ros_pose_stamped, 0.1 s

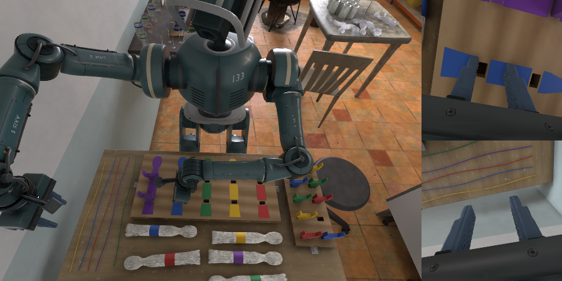R 515 -405 221, -1 0 -100, 100 1 -1, 46. L 389 -136 29, 1 -34 -94, -100 -1 -1, 34. Base. Camera 650 -20 771, -56 0 -83, -3 100 2
right_pose: {position: {x: 0.5148, y: -0.4055, z: 0.2210}, orientation: {x: -0.705, y: -0.709, z: 0.003, w: 0.004}}
right_gripper: {position: 0.0459}
left_pose: {position: {x: 0.3893, y: -0.1361, z: 0.0293}, orientation: {x: 0.698, y: -0.695, z: 0.125, w: 0.117}}
left_gripper: {position: 0.0345}
base: {forward: 0.0000, left: 0.0000, turn_left: 0.000}

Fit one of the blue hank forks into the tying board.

right_pose: {position: {x: 0.5147, y: -0.4054, z: 0.2211}, orientation: {x: -0.705, y: -0.709, z: 0.003, w: 0.003}}
left_pose: {position: {x: 0.3806, y: -0.0835, z: 0.0313}, orientation: {x: 0.698, y: -0.696, z: 0.122, w: 0.117}}
base: {forward: -0.0001, left: 0.0001, turn_left: 0.000}
